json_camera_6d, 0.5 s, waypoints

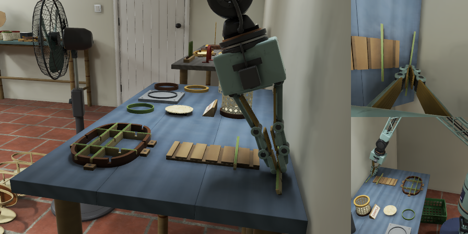R 208 89 664, 31 93 18, 90 -23 -37, 5. Camera 310, 2 -95 -30
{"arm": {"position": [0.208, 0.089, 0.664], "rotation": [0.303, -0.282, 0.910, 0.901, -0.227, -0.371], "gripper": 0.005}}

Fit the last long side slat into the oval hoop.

{"arm": {"position": [0.168, 0.049, 0.665], "rotation": [0.295, -0.279, 0.914, 0.916, -0.189, -0.353], "gripper": 0.000}}
